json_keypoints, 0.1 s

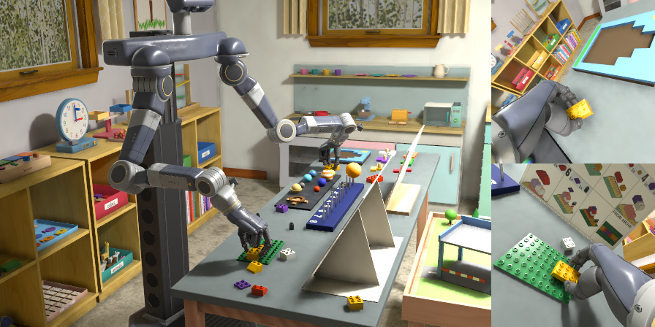R 496 -269 769, -1 7 -100, 96 27 1, 25, tips 15 26 124, 24 66 125, 6 66 125, -10 43 55, -22 42 51. L 272 660 762, 2 5 -100, 92 -39 0, 26, tips 15 -25 124, 24 -66 125, 6 -66 125, -10 -40 64, -22 -39 58. Base. Camera 1348 -1513 1444, -56 79 -27, 82 57 -3
{"right": {"points": [496.8, -277.1, 889.0, 473.8, -275.2, 769.1, 517.3, -263.0, 769.5], "thumb": [15.5, 26.2, 123.6], "index": [23.5, 66.5, 124.9], "middle": [5.8, 66.2, 124.6], "ring": [-9.7, 43.5, 55.4], "little": [-22.0, 41.8, 50.9]}, "left": {"points": [270.0, 654.4, 881.7, 293.0, 651.0, 761.8, 250.7, 668.8, 761.9], "thumb": [15.4, -25.3, 123.9], "index": [23.6, -65.9, 125.0], "middle": [6.0, -66.4, 124.6], "ring": [-10.0, -40.2, 63.9], "little": [-21.6, -39.2, 58.1]}, "base": [0.0, 0.0, 0.000]}

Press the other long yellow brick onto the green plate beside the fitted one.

{"right": {"points": [496.7, -275.6, 878.8, 480.3, -272.5, 759.0, 509.2, -264.4, 759.0], "thumb": [19.4, 65.7, 106.2], "index": [21.0, 46.3, 118.1], "middle": [4.9, 46.5, 116.7], "ring": [-9.8, 43.7, 55.2], "little": [-21.4, 41.1, 51.2]}, "left": {"points": [269.8, 654.5, 881.7, 286.1, 654.0, 761.8, 257.6, 666.1, 761.9], "thumb": [18.8, -58.7, 110.4], "index": [21.2, -48.3, 118.7], "middle": [5.4, -49.9, 117.4], "ring": [-10.0, -40.2, 61.0], "little": [-20.5, -39.1, 56.4]}, "base": [0.1, 0.0, 0.000]}
